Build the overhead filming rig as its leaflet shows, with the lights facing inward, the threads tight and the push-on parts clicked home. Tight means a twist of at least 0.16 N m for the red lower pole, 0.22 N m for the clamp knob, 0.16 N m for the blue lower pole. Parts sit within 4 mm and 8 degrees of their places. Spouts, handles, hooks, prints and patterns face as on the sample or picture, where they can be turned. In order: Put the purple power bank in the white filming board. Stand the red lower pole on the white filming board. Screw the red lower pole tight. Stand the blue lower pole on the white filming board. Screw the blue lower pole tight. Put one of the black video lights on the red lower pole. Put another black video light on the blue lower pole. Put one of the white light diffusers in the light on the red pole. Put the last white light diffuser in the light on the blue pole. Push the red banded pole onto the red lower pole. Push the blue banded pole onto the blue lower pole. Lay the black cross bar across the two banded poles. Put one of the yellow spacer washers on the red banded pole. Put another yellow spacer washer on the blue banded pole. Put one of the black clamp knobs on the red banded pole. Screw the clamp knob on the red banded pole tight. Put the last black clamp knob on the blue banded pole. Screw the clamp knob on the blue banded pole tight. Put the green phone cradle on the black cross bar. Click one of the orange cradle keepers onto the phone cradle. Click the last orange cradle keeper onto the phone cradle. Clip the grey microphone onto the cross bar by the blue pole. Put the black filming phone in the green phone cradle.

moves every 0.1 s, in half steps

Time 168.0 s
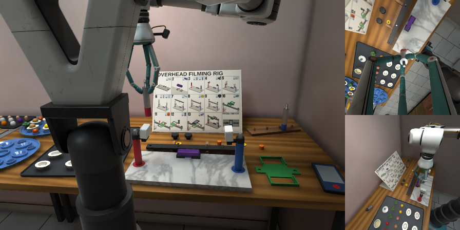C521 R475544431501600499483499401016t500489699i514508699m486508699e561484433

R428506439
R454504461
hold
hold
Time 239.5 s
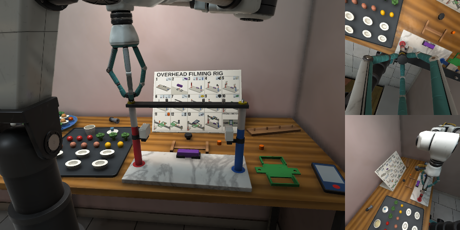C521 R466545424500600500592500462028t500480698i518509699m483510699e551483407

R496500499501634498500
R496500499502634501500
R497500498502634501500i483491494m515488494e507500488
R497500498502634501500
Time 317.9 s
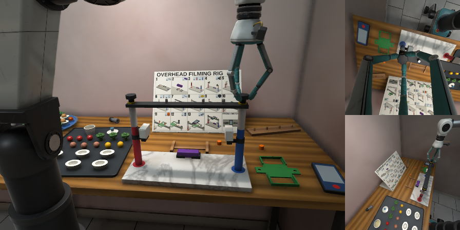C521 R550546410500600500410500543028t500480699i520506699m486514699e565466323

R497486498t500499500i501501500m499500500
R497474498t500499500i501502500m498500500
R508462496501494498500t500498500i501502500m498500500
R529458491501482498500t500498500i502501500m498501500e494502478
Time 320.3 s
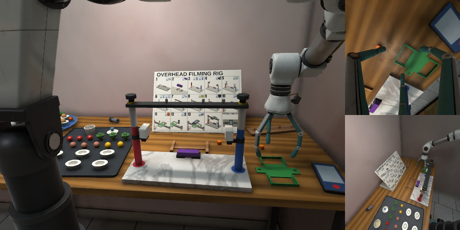C521 R584602427500600500489500401110t500439699i553531700m447531699e569480352

hold
hold
R495508496
R495518496500502500500
R495532496
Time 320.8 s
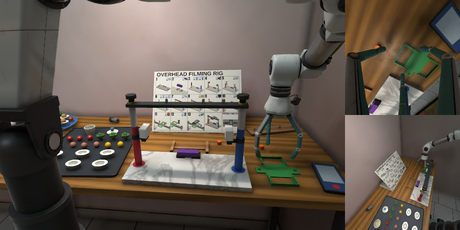C521 R584603427500600500488500401110t500439699i553531700m447531699e569481353

R496538499
R497534498
R497522498
R497512498
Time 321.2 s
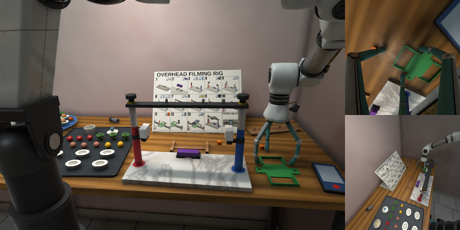C521 R584609427500600500488500401109t500439699i553531700m447531699e569484355

R497506498
hold
hold
Rt500504500i497498500m503498500
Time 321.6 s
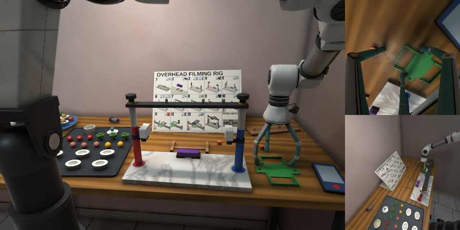C521 R584610427500600500488500401109t500439699i553531699m447531699e569484356

Rt500509500i493496500m508495500
Rt500513500i489494500m511494500
Rt500513500i489494500m511494500
Rt500512500i489494500m511494500
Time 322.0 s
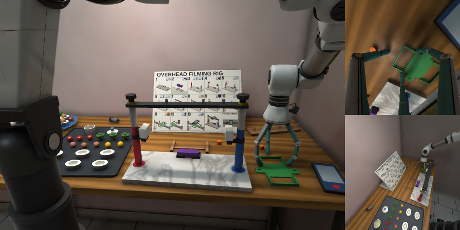C521 R584610427500600499488499401088t500453699i546526699m455526699e569484356

Rt500512500i500500501m500500501
Rt500512500i501501500
Rt500511500
Rt500511500m500501500
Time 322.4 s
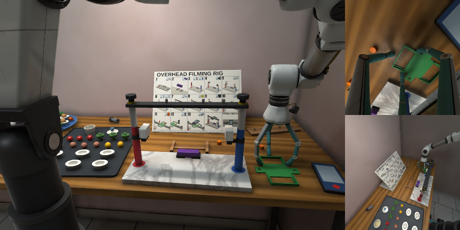C521 R584610427500600500488500401078t500468699i546526699m455526699e569484356

Rt500511500
R497500498501500498500t500511500
Rt500500499i495497500m505497500
Rt500501498i489494499m510493499
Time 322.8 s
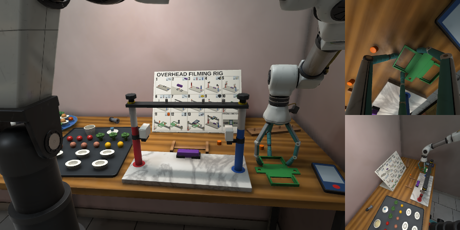C521 R584610427500600500488500401071t500478699i546526699m455526699e569484356

hold
R498500499t500504499i489495499m511494499
Ri490496500
hold
Rm512496500
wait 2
R498486499
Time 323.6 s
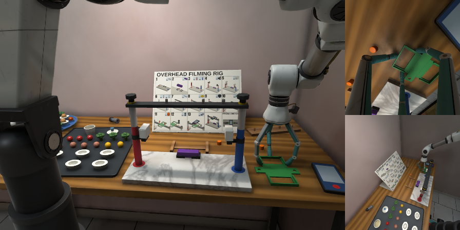C521 R584610427500600500488500401069t500478698i545525699m456524699e569484356

R498468499t500503500
R498438499i489495499
R497410498i489496499
R497386498
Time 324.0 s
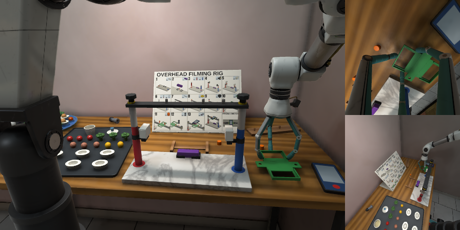C521 R584602427501600500488500401069t500478699i545524699m457524699e569481352

R494372498
R497364498500502500500
R497360498
R497360498e496480465
